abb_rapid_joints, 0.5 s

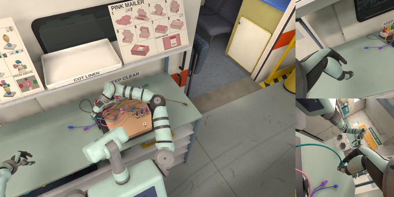R joints 132 54 -91 77 -31 77 65, 570 21 144, 3 47 -88, -56 74 38, 1, tips 15 30 104, 14 50 105, 6 38 53. L joints 150 131 -81 124 142 -100 81, 428 364 200, 9 -42 -91, -98 -20 0, 16, tips 13 -19 104, 13 -59 105, 5 -36 62. Torso joints 59. Base. Camera -170 14 1096, 58 -28 -76, -44 -90 -2
T_ROB_R: MoveAbsJ [131.8,53.7,-91.3,76.7,-31.0,77.3,64.6], vmax, fine, tool0;
T_ROB_R: g_MoveTo 1.2;
T_ROB_R: Set_thumb [15.3,30.1,104.4];
T_ROB_R: Set_index [14.2,50.0,105.1];
T_ROB_R: Set_middle [5.6,37.8,52.9];
T_ROB_L: MoveAbsJ [149.5,130.5,-80.8,123.5,142.1,-100.3,81.2], vmax, fine, tool0;
T_ROB_L: g_MoveTo 16.3;
T_ROB_L: Set_thumb [12.7,-18.9,104.1];
T_ROB_L: Set_index [12.5,-59.2,105.0];
T_ROB_L: Set_middle [5.3,-36.5,62.0];
Set_torso [59.0];
Set_base [0.0,0.0,0.0];

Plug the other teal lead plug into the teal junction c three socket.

T_ROB_R: MoveAbsJ [128.6,61.6,-96.9,68.6,-21.6,79.9,80.3], vmax, fine, tool0;
T_ROB_R: g_MoveTo 0.1;
T_ROB_R: Set_thumb [15.9,39.2,101.3];
T_ROB_R: Set_index [14.8,41.5,102.2];
T_ROB_R: Set_middle [5.6,37.4,53.5];
T_ROB_L: MoveAbsJ [149.5,130.6,-80.7,123.5,142.2,-100.4,81.2], vmax, fine, tool0;
T_ROB_L: Set_thumb [12.6,-19.0,104.1];
T_ROB_L: Set_index [12.4,-58.7,105.0];
T_ROB_L: Set_middle [5.3,-36.6,62.0];
Set_base [0.0,0.1,0.0];
